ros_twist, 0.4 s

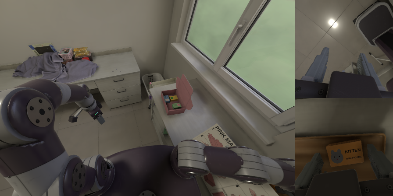R -96 -766 52, 8 -25 -97, -96 -27 -1, 92. L 337 226 295, 0 1 -100, -77 -64 0, 60. Base. Camera 14 -12 840, 62 -9 -78, -14 -99 0

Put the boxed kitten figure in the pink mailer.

right_twist: {linear: {x: -0.001, y: -0.001, z: -0.048}, angular: {x: 0.01, y: 0.01, z: 0.00}}
right_gripper: {position: 0.071}
left_twist: {linear: {x: -0.001, y: -0.001, z: 0.001}, angular: {x: 0.00, y: 0.00, z: 0.00}}
left_gripper: {position: 0.060}
cmd_vel: {linear: {x: 0.000, y: 0.000}, angular: {z: 0.000}}
